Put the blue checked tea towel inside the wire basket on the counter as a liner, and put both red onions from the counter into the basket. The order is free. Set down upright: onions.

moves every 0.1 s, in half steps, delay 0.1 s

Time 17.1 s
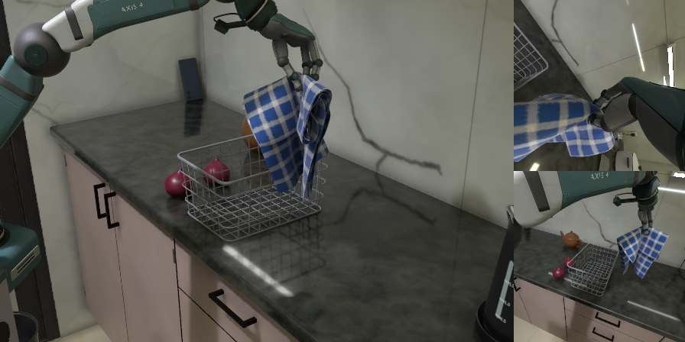C523 R517576544525592470586493550001t516535625i525552624m503550627e398557534

R476512603510492502500
R476510603510492502500
R474510603510492502500
R474512603510492502500
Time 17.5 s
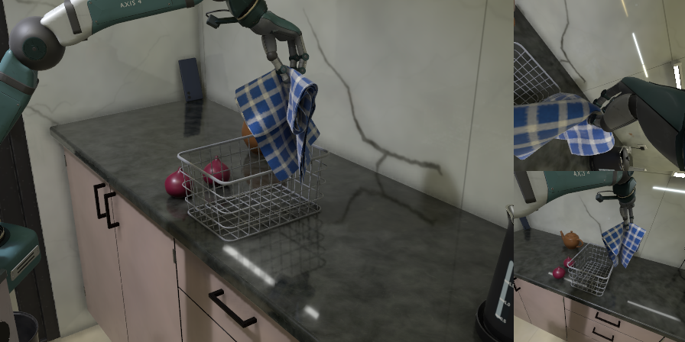C523 R512578566524594478583491555001t516535625i525552624m503550627e394555540

R475512599509492504500
R478510594509492504500
R483508574
R487504551505496503500
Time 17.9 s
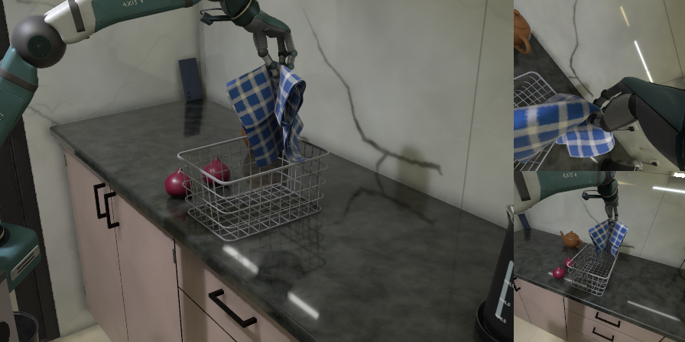C523 R507580585523596485580490559001t516535625i525552624m503550627e393555545

R492502527
hold
hold
R499498502
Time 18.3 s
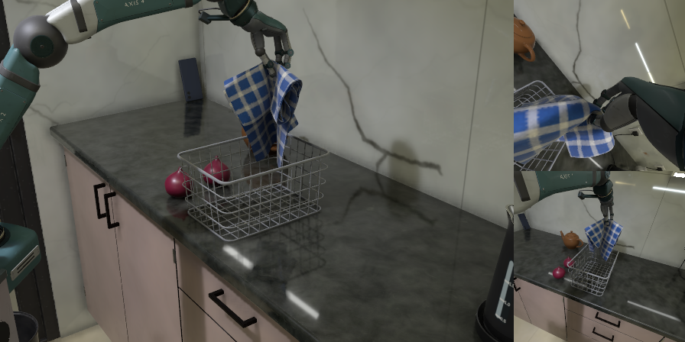C523 R506581590522597486580490559001t516535625i525552624m503550627e393556547

hold
hold
hold
hold
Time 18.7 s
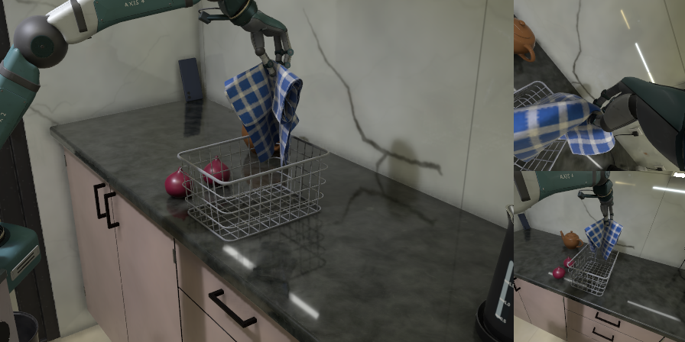C523 R506581590522597487580490559001t516535625i525552624m503550627e393556547

hold
hold
hold
hold
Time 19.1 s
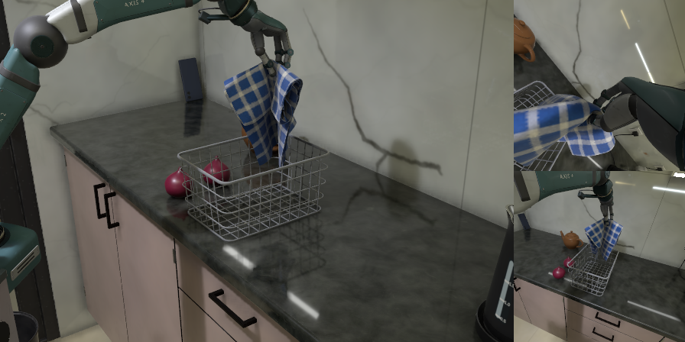C523 R506581590522597487580490559001t516535625i525552624m503550627e393556547

hold
hold
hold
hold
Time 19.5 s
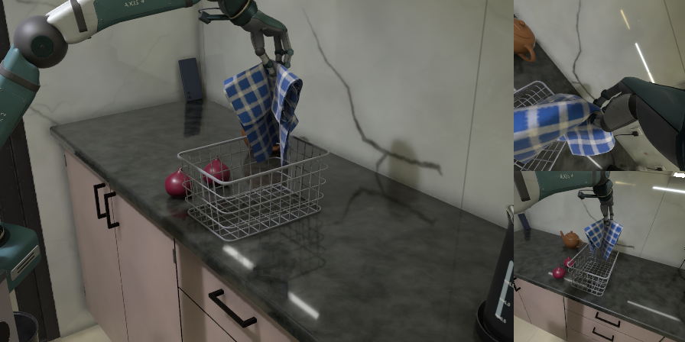C523 R506581590522597487580490559001t516535625i525552624m503550627e393556547

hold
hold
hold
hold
